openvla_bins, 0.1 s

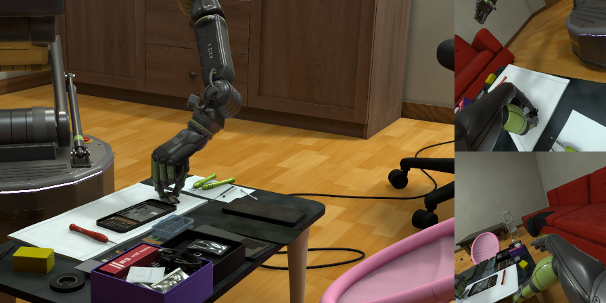R -567 -84 1221, 84 45 30, 31 6 -95, 96, tips 15 -12 123, 21 106 124, 4 106 125, -13 107 122, -28 104 102. L -122 83 1494, -7 96 28, 88 -7 46, 6, tips 15 -31 125, 15 -60 126, 7 -44 69, -10 -41 61, -22 -40 55. Camera 796, 2 -96 -28

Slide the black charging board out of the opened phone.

128 128 128 128 128 128 255 128 128 128 128 128 128 128 128 128 128 128 128 128 128 128 128 128 128 128 128 128 0 128 128 128 128 128 128 128 128 128 128 128 128 128 128 128
